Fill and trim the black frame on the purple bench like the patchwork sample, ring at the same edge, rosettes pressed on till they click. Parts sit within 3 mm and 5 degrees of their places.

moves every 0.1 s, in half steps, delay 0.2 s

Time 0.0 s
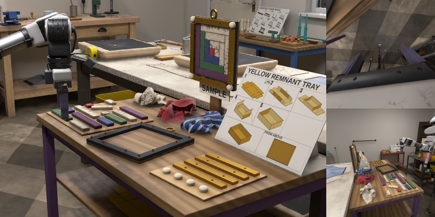C517 R430610592500600501528501404110e405561678

hold
B504501505
B514503518
B526505534
B538508549
B545510559
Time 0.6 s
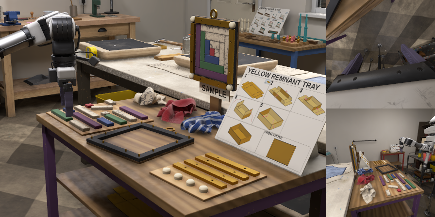C517 R433610599500600501532501405110e406561682

B548511563
B547511561
B541510554
B532507542
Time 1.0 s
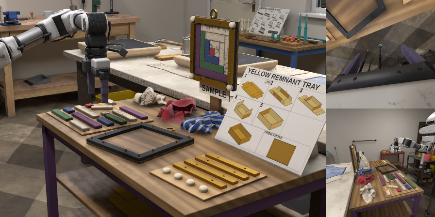C517 R451610639500600501548501412110e408561713

B520504527
hold
hold
hold
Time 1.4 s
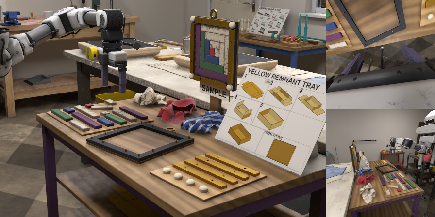C517 R458610665500600501558501418110e407561737

hold
hold
hold
hold
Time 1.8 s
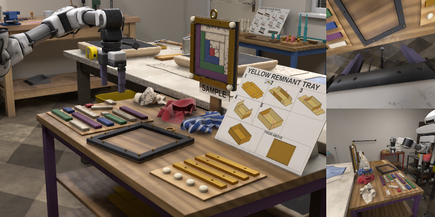C517 R457610663500600501557501418110e407561737

R498502507500498500460
R495504518500496500460
R488504532500492500460
R484506544500486500460
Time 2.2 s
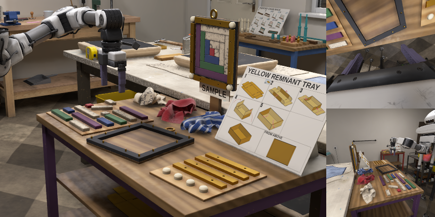C517 R457610665500600501558501419110e406561737

R478512563500478500460
R475516577500472500461
R472518582500468500500
R473518581500464500500
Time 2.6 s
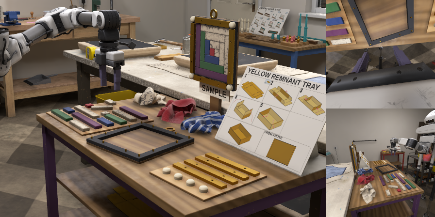C517 R454612674500600501566501425070e398562744

R474520575500464500500
R475520571500464500500
R477518570500464500500
R478518568500464500500
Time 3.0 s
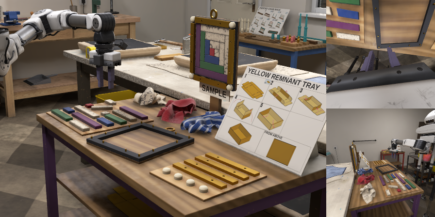C517 R447617693500600500585500448037e382564752

R478520565501464501500
R478520563501462501500
R478518563500462500500
R478518563500464500500
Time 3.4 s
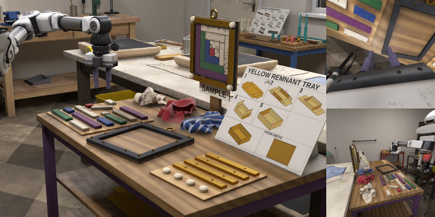C517 R442621708500600501596501473037e368566756

R478520563500464500500
R480522564500464500500
R478524565500464500500
R477524567500464500500
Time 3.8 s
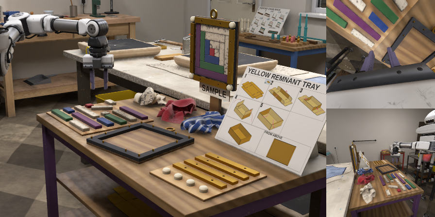C517 R438625720500600500600500498037e356568757

R475526568500464500500
R475528571500464500500
R474532575500464500500
R473536581500464500500
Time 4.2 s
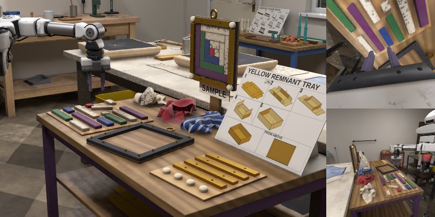C517 R432631736500600500596500529037e346571757

R475540579500468500500
R475542574503472500500
R479538560503482500500
R484532544500492500500
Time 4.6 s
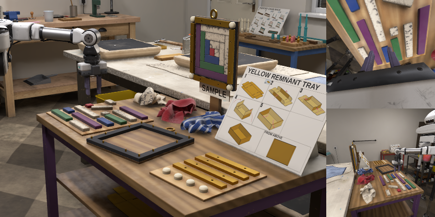C517 R427639753500600499585500552037e337575757

R490524528500498500500
R495518515
R498508507
hold
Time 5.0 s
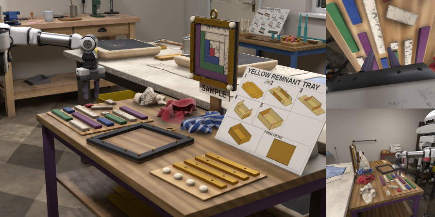C517 R423645762500600500582500557037e334578757

hold
R500500500
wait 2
R497504503
R493510507
R487522512
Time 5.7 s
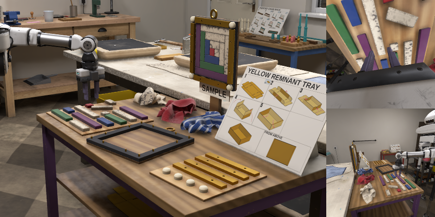C517 R423646763500600500582500557037e334579757

R484534515
R485546513
R488552511
R495546507
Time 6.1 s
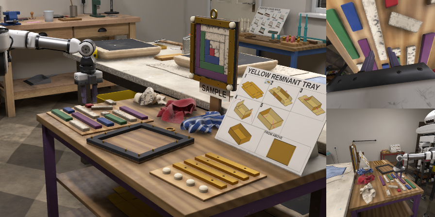C517 R420652765500600500582500557037e332581756

R499536501
R500522500
R500514500
hold
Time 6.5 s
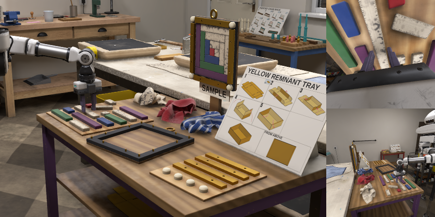C517 R419660766500600500582500557037e331586756

R500502500
R500500500500500500463
hold
hold
hold
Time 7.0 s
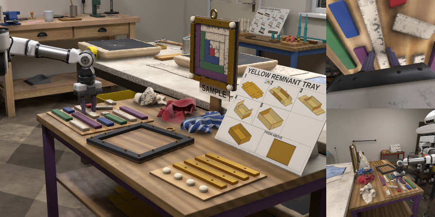C517 R419662766500600500582500557037e331587756

hold
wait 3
R500492500
R500484500
R503468497
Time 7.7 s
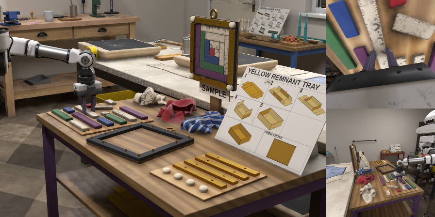C517 R419662766500600500582500557031e331587756

R508456490
R521448478500498500500
R537444464
R552448447501496501500
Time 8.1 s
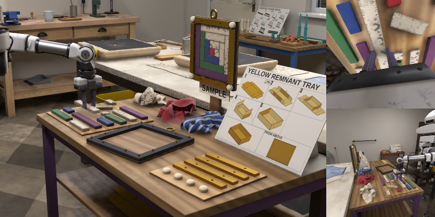C517 R420655765500600500582500557031e331583756

R563456435499496501500
R569466430499496501500
R570474429500494500500
R572478427500494500500
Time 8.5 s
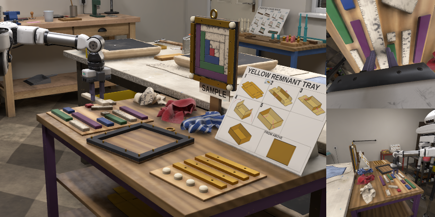C517 R432644753499600500580501560031e341577758

R572482427499494499500
R572488427499494499500
R573492426500494500500
R573494426500494500500
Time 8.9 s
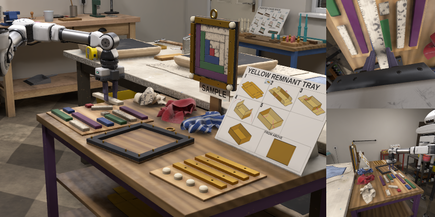C517 R448640737500600500577500563031e359574758

R573496426499494499500e587506480
R572498427499494499500e586510476
R572502427500494500500
R573504426500494500500
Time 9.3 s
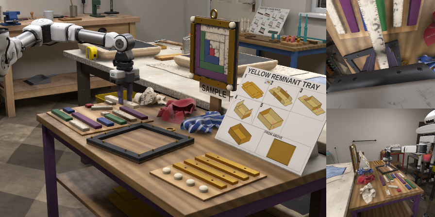C517 R462638723499600500575501566031e379574755

R573506426501494499500
R572508427501494499500
R570512429499496499500
R566516433499496499500
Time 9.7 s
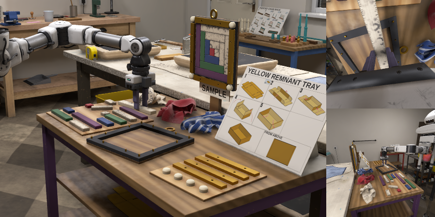C517 R479639707499600500571500570031e398575747

R558518439
R546516453500498500500
R536516465500498500500
R522514477
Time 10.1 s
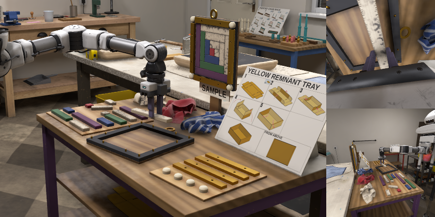C517 R494643691500600500569500572031e414578736

R512510486
R506504495
R501502499
hold
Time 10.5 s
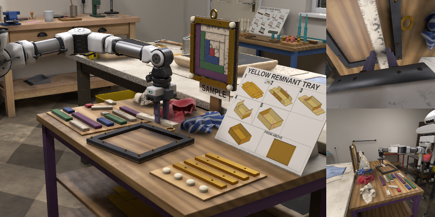C517 R499645686500600500569500573031e420580730

hold
hold
R501502504
R504506510
R506514519501500499500
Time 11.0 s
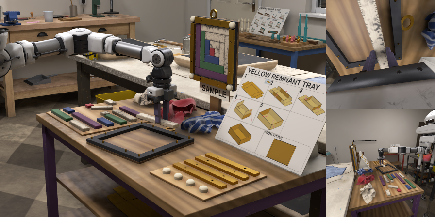C517 R499646686500600500569500573031e420580730

R510520526
R510530529
R509538525501500501500
R506538516
